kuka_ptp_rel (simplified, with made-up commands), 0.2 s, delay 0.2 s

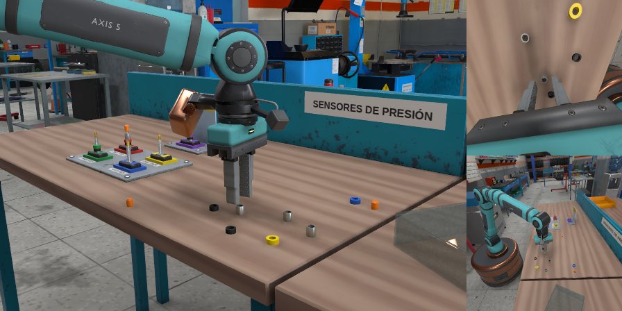R joints 13 20 85 0 75 -138, 835 -176 38, 0 0 -100, -82 -57 0, 30. Camera 543 -873 296, 36 90 -25, 92 -38 -2

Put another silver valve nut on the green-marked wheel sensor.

PTP_REL {A1 0.01, A2 0.09, A3 0.36, A4 0.00, A5 -0.46, A6 -0.01}
